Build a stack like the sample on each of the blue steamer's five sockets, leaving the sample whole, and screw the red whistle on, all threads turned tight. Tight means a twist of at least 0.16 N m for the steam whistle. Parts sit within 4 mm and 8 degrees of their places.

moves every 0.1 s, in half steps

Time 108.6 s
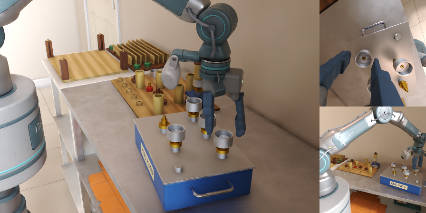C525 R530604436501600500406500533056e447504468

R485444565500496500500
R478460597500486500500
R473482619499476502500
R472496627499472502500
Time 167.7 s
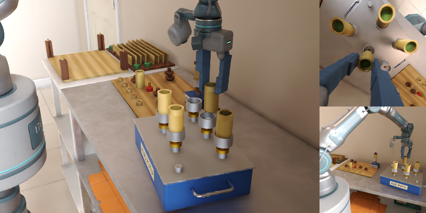C525 R529589463500600500428500570036e441491482

R484506487
R486512487501500503500
R490514493
R496516498
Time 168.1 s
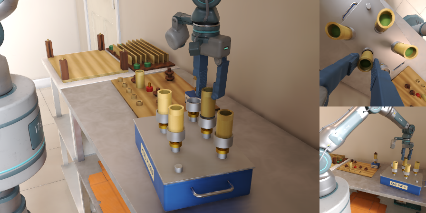C525 R527592460498600501428498570036e441491481

R497514501
R497512501
R497510501
R497506501
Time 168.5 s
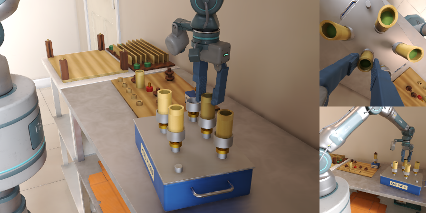C525 R527596460498600501428498570036e442492480

hold
hold
R497500503500500500511
hold
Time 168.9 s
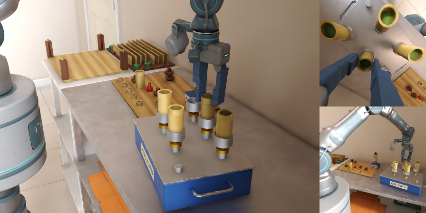C525 R527596460499600501428498570036e442492480

hold
hold
R497496501
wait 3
R496494505
R495488507
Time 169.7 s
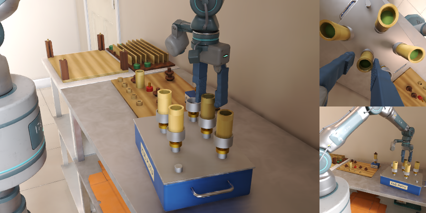C525 R526596460498600501428498570047e442492480

R496474505
R494460508
R487454529
R475458559
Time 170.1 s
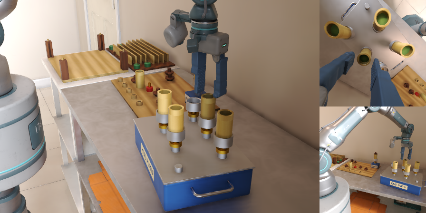C525 R525589463499600501428498570047e439489482

R465478592
R457504614
R456522623
R454526622
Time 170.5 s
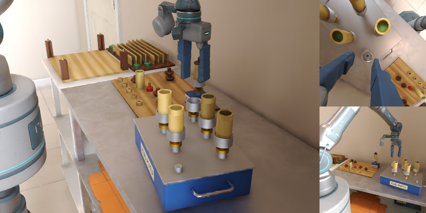C525 R517589486499600500428499570047e433481493

R453526624
R453526624
R453526624501500498500
R454526622
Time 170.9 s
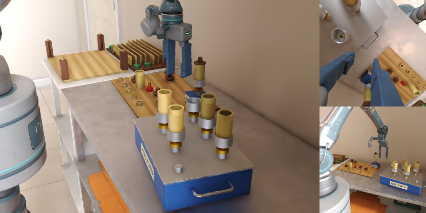C525 R507596512499600499428500570047e428477505

R454526622
R454526622
R454526622
R454526622
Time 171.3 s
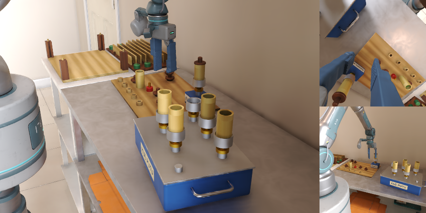C525 R497602539500600499428501570047e426477517

R454528622
R454528622
R454526622
R454526622
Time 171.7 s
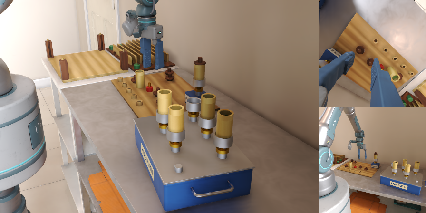C525 R487608566500600499428501570047e424481531

R454526622
R456528618
R461528607
R468526589
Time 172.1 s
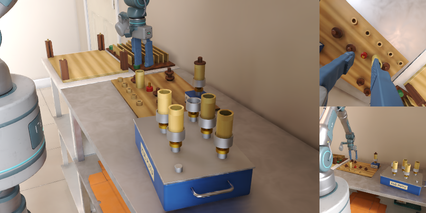C525 R478615591500600499428501570047e423487545

R479526559
R487524529
R496512509
hold
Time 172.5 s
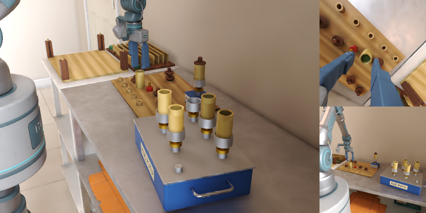C525 R475620600500600499428500570047e423491551

hold
R498498499
R498498499
hold
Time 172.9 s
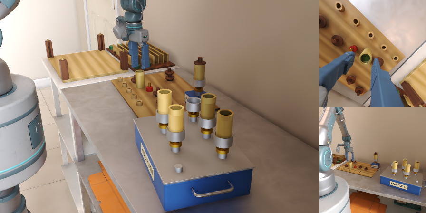C525 R475620600500600500428500570047e423491551

R500496496
hold
R500496496
hold
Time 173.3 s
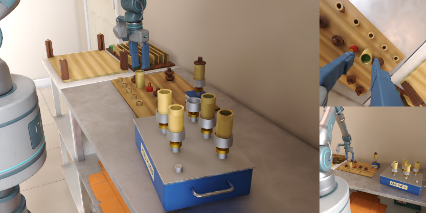C525 R475620599500600500428500570047e423491551

hold
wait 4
R496508498
R494520498
R495530496
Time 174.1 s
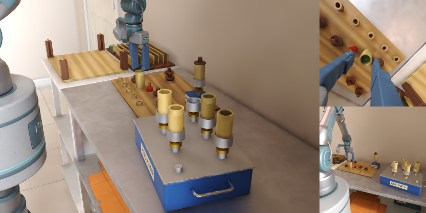C525 R475622599500600500428500570047e424492551

R497534497
R500526496
R502512496
R500502496
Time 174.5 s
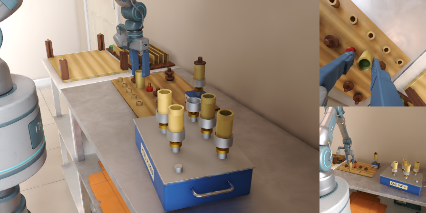C525 R475628599500600500428500570047e426495553

hold
hold
hold
R499498497500500500460
R499498497500500500460
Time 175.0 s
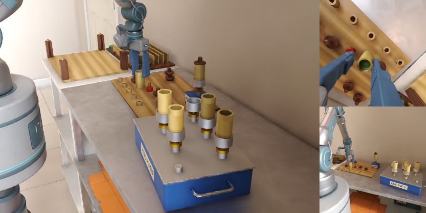C525 R475628599500600500428500570047e426495553

R499496497501500498460
R498496499501500498460
hold
hold
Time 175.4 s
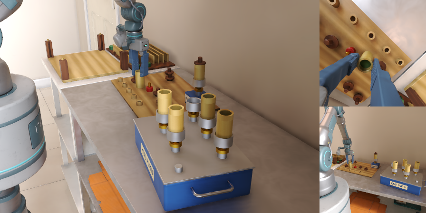C525 R475628599500600500428500570035e425495553

R499486497
R499468497
R498438495
R499402491
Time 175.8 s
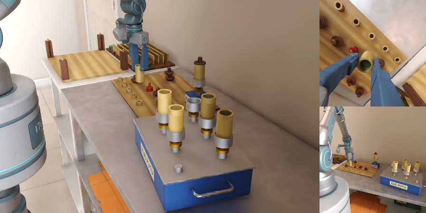C525 R475619598501600500428500570035e423492551

R506382476
R517380455
R527390431
R534406410
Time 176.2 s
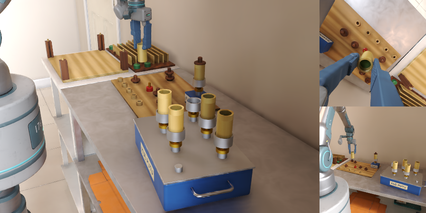C525 R480595588501600501428500570035e417479539

R541422396
R544436386
R547448381
R548458379
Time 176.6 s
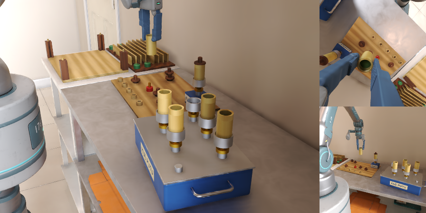C525 R490582563500600501428499570035e415473525

R548462377
R549464375
R549464375
R549464375
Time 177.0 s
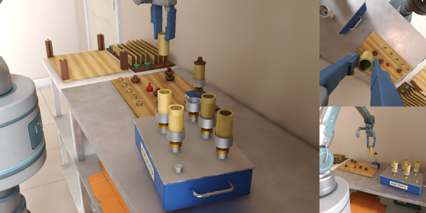C525 R501574537500600501428499570035e416471514

R549466375
R552466374
R552474374
R552484374
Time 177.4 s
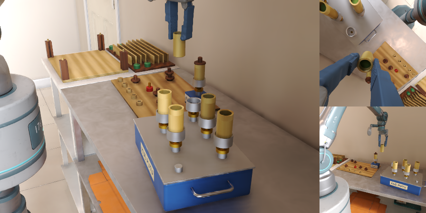C525 R512568510500600501428499570035e421472504

R548506379
R544536386
R536566411
R523584442
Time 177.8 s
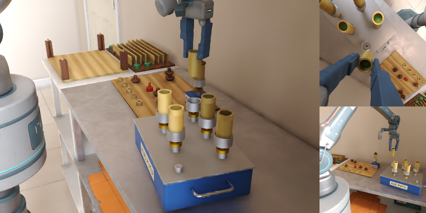C525 R521578489499600501428499570035e430479495

R512578472
R502558490
R499534497
hold
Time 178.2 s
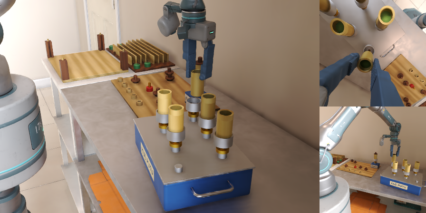C525 R522589486500600501428500570035e435483493

hold
hold
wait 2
R498498506
hold
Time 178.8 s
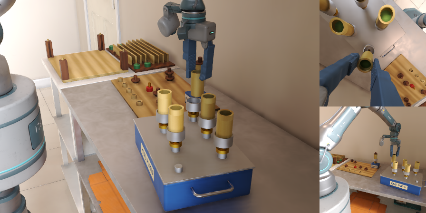C525 R522589487500600501428500570035e436484493

hold
hold
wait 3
R491502492
R483508484
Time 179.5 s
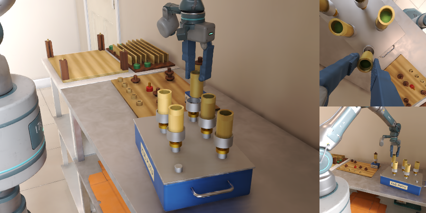C525 R521590486500600500428500570035e435483493

R484512487
R490514493499500502500
R496516498
R498518499
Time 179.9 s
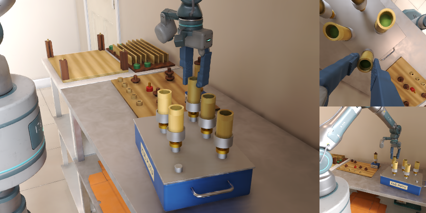C525 R520594484499600500428499570035e436484492

R497516501
R497512501
hold
R497500501
hold
hold
R497498501
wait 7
R497498501500500500511
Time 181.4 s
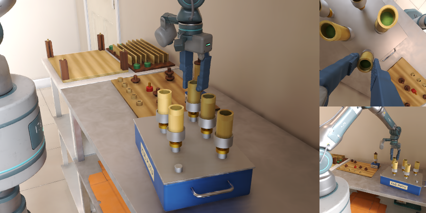C525 R520596484499600500428499570035e437485492

hold
hold
hold
hold
hold
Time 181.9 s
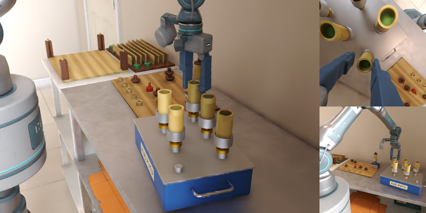C525 R520596484499600500428499570047e437485492

R497494503
R496490505
R496478505
R495462507
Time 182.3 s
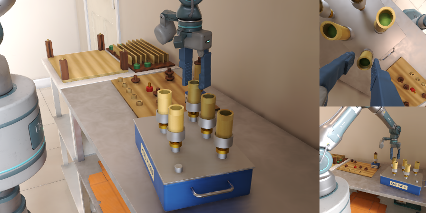C525 R519593485499600500428499570047e436484492

R491446520
R485446539
R476476570
R468512595500500500505
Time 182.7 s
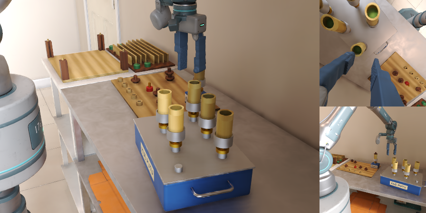C525 R516586496499600500428499570047e431479496

R465544607
R464560609
R465568607
R465570607
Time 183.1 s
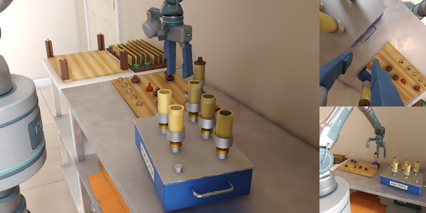C525 R508600519499600499428500570052e431480507

R465570607
R466570605
R466570605
R465570602
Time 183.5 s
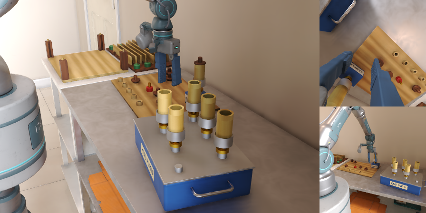C525 R501616542499600499428500570052e434485519

R469566591
R475558574
R485544546
R492532523
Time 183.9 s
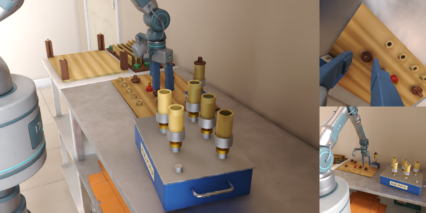C525 R497628556499600499428500570052e438492530

R497516507
R498502499501500498500
hold
hold
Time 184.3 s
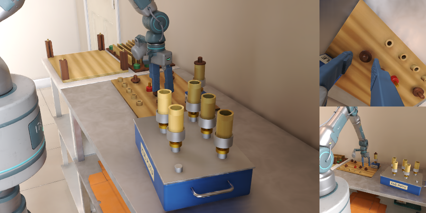C525 R497629557500600499428501570052e438493531

hold
hold
R500498496
R499498493
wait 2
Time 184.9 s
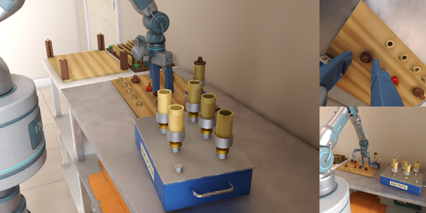C525 R497629556500600500428500570052e438493530

hold
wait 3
R497510501
R497524501
R497538501
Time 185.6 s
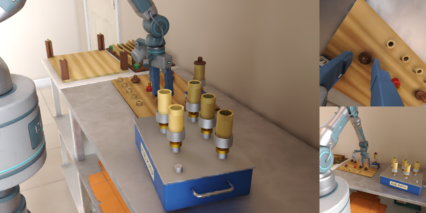C525 R496632557500600499428500570052e439495531

R498544499
R500534496
R502516494
R500504496
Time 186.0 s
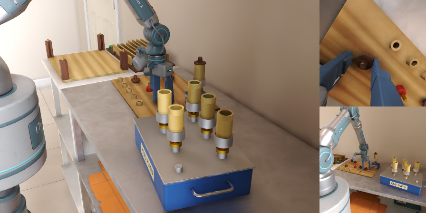C525 R497640556500600499428500570052e443499533

hold
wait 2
R499496497500500500460
R499496497500500500460
R499498497502500501460
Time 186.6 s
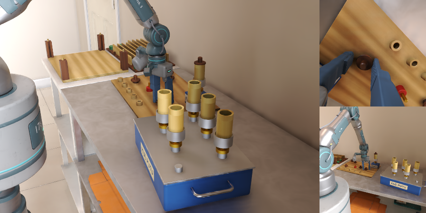C525 R497640556500600499428500570042e443500533

R498498499502500501460
R496504498500500500490
R498500499500500500490
R498488499500500500490
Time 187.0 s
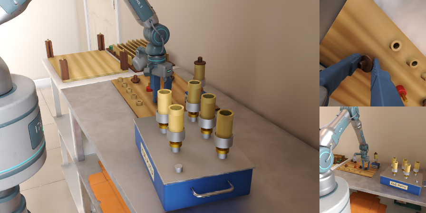C525 R497640556500600500428500570031e443500532

R499472497500500500490
R499444487
R500412470
R503398447
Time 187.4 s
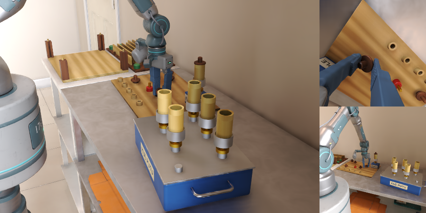C525 R497629553500600500428500570031e438492529

R503402421
R506414400
R509426388
R508436384
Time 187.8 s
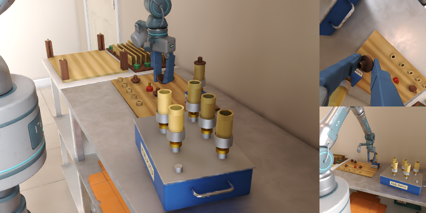C525 R499610534500600501428500570031e430481515

R510440380
R509442378
R509442378
R508442379
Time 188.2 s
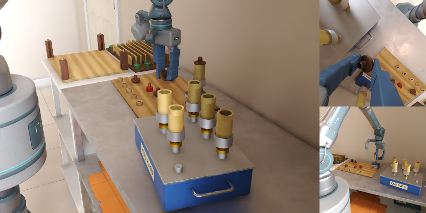C525 R501599511500600501428499570031e425475503

R508442379
R508442379
R508442379
R508442379
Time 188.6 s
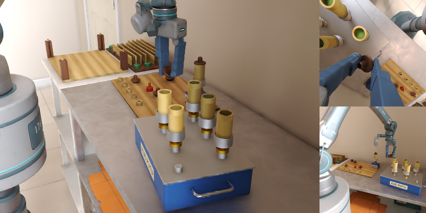C525 R503585482500600501428499570031e421473492

R508442379
R509454382
R510474385
R509506404
